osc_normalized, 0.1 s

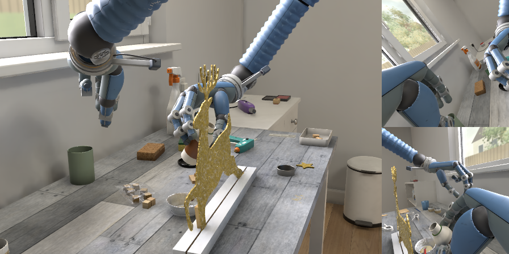R 762 4 144, -21 69 -70, 71 59 37, 43, tips 25 39 198, 42 107 199, 11 109 198, -19 69 90. L 953 151 233, 31 -32 -89, -47 77 -44, 34, tips 26 -44 198, 42 -105 200, 11 -105 199, -18 -65 106. Camera 351 996 441, 39 -89 -24, -92 -40 -1

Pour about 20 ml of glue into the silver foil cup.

[0.023, 0.141, -0.045, -0.034, -0.046, 0.070, 0.63, 0.000, 0.000, 0.000, 0.000, 0.000, 0.000, 0.000, 0.000, 0.000, 0.000, 0.000, 0.000, -0.068, 0.151, -0.056, 0.043, 0.034, -0.023, 0.55, 0.000, 0.000, 0.000, 0.000, 0.000, 0.000, 0.000, 0.000, 0.000, 0.000, 0.000, 0.000]
